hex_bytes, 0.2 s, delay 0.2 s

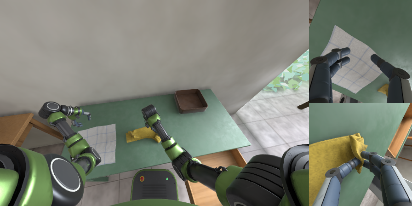R 29 761 304, 48 79 -38, 62 -61 -50, 0, tips 0 -7 145, 12 9 147, -12 9 147. L -520 696 366, 0 100 0, 71 0 70, 45, tips 0 32 145, 12 -30 146, -12 -31 146. Base. Head 0 52. Camera 1636, 0 79 61, 100 0 0

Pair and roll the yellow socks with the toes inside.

8017FA800800800800FF3800800800800800800800800800800800800800800800A3A800800800800800800800800800800800800800800
